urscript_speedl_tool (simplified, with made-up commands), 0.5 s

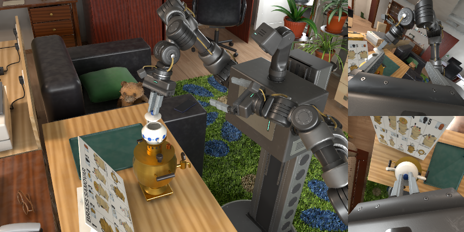R -66 703 1075, -22 94 -25, -77 -1 64, 14. L 171 591 1018, -73 7 68, 64 -28 71, 110. Base. Camera 1094, 1 56 83, 100 -1 0

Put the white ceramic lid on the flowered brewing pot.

right: speedl(in_tool([-0.006, -0.005, 0.016, 0.02, -0.01, -0.01]), a=5)
right: rq_move(254)
left: speedl(in_tool([0.000, 0.000, 0.000, 0.00, 0.00, 0.00]), a=5)
left: rq_move(0)
set_base([0.000, 0.000, 0.000])
